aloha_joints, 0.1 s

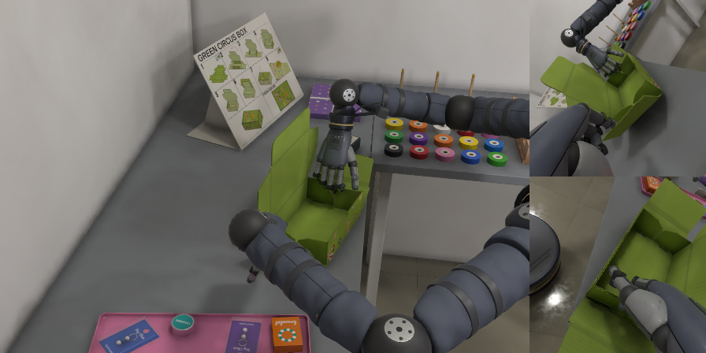R joints 67 27 -58 75 84 -95 -49, 559 -141 62, -9 -28 -95, -6 96 -28, 0, tips 64 96 79, 23 78 105, 4 82 111, -13 77 105, -32 68 91. L joints 69 68 -65 92 122 -63 -76, 543 293 132, 29 -16 -94, -7 98 -19, 70, tips 15 12 123, 15 -102 125, 7 -44 74, -10 -40 66, -21 -39 59. Torso joints 576. Base. Camera 40 1174 962, 42 -73 -54, -87 -50 1
[1.197, 1.192, -1.133, 1.612, 2.124, -1.095, -1.322, 0.73, 0.015, 0.012, 0.123, 0.015, -0.102, 0.125, 0.007, -0.044, 0.074, -0.010, -0.040, 0.066, -0.021, -0.039, 0.059, 1.173, 0.475, -1.013, 1.302, 1.475, -1.661, -0.849, 0.00, 0.064, 0.096, 0.079, 0.023, 0.078, 0.105, 0.004, 0.082, 0.111, -0.013, 0.077, 0.105, -0.032, 0.068, 0.091, 0.576, 0.000, 0.000, 0.000]

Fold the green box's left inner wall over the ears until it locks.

[1.199, 1.185, -1.134, 1.603, 2.122, -1.099, -1.322, 0.77, 0.015, 0.012, 0.123, 0.021, -0.106, 0.124, 0.005, -0.056, 0.108, -0.010, -0.040, 0.066, -0.021, -0.039, 0.059, 1.170, 0.462, -1.035, 1.275, 1.458, -1.671, -0.853, 0.00, 0.064, 0.096, 0.079, 0.025, 0.083, 0.106, 0.005, 0.082, 0.112, -0.015, 0.083, 0.108, -0.032, 0.069, 0.091, 0.576, 0.000, 0.000, 0.000]
